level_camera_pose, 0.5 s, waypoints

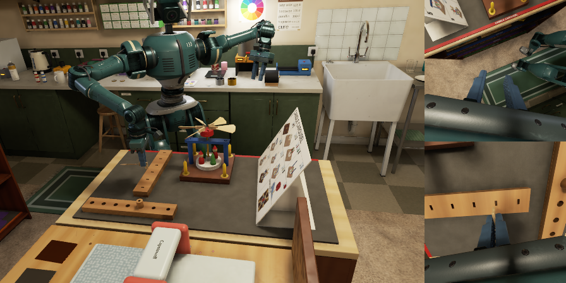R -304 620 1018, 0 100 0, -2 0 -100, 4. L 196 404 1402, -23 95 -22, -71 0 71, 32. Base. Camera 734, -2 47 88, 100 5 0
R424655505500600500498500400004 L549601601477595478429500571032 B500500500

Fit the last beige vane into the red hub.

R437632508497600499555501416000
